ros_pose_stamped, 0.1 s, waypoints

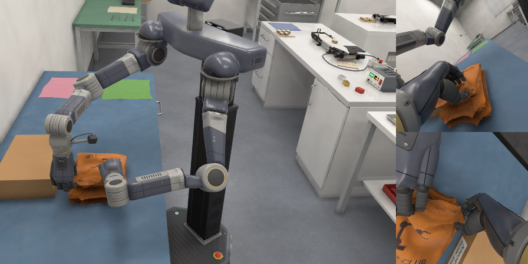R 534 -1 896, -34 -46 -82, 48 66 -57, 25, tips 15 27 125, 21 66 125, 4 67 125, -13 67 122, -28 70 109. L 406 64 895, -20 -54 -82, 28 77 -57, 25, tips 15 -26 124, 21 -66 125, 4 -66 125, -13 -68 122, -28 -69 109. Base. Camera 853 1018 1727, -56 -65 -52, -78 62 7
right_pose: {position: {x: 0.5343, y: -0.0009, z: 0.8957}, orientation: {x: -0.295, y: -0.908, z: 0.284, w: 0.094}}
right_gripper: {position: 0.0248}
right_thumb: {thumb_x: 0.0149, thumb_y: 0.0267, thumb_z: 0.1246}
right_index: {index_x: 0.0207, index_y: 0.0664, index_z: 0.1254}
right_middle: {middle_x: 0.0041, middle_y: 0.0666, middle_z: 0.1253}
right_ring: {ring_x: -0.0129, ring_y: 0.0668, ring_z: 0.1216}
right_little: {little_x: -0.0278, little_y: 0.0695, little_z: 0.1092}
left_pose: {position: {x: 0.4061, y: 0.0638, z: 0.8949}, orientation: {x: -0.166, y: -0.939, z: 0.296, w: 0.053}}
left_gripper: {position: 0.0251}
left_thumb: {thumb_x: 0.0150, thumb_y: -0.0263, thumb_z: 0.1245}
left_index: {index_x: 0.0211, index_y: -0.0664, index_z: 0.1253}
left_middle: {middle_x: 0.0036, middle_y: -0.0665, middle_z: 0.1249}
left_ring: {ring_x: -0.0127, ring_y: -0.0675, ring_z: 0.1217}
left_little: {little_x: -0.0278, little_y: -0.0694, little_z: 0.1093}
base: {forward: 0.0000, left: 0.0000, turn_left: 0.000}

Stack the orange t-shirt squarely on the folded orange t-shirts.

right_pose: {position: {x: 0.5367, y: 0.0023, z: 0.9017}, orientation: {x: -0.296, y: -0.907, z: 0.287, w: 0.090}}
right_gripper: {position: 0.0246}
right_thumb: {thumb_x: 0.0148, thumb_y: 0.0263, thumb_z: 0.1248}
right_middle: {middle_x: 0.0041, middle_y: 0.0667, middle_z: 0.1253}
right_ring: {ring_x: -0.0129, ring_y: 0.0669, ring_z: 0.1216}
right_little: {little_x: -0.0277, little_y: 0.0697, little_z: 0.1092}
left_pose: {position: {x: 0.4086, y: 0.0669, z: 0.9009}, orientation: {x: -0.166, y: -0.939, z: 0.296, w: 0.053}}
left_gripper: {position: 0.0258}
left_thumb: {thumb_x: 0.0156, thumb_y: -0.0265, thumb_z: 0.1244}
left_index: {index_x: 0.0211, index_y: -0.0656, index_z: 0.1252}
left_middle: {middle_x: 0.0036, middle_y: -0.0675, middle_z: 0.1249}
left_ring: {ring_x: -0.0127, ring_y: -0.0667, ring_z: 0.1216}
left_little: {little_x: -0.0277, little_y: -0.0696, little_z: 0.1094}
base: {forward: -0.0007, left: -0.0004, turn_left: 0.000}
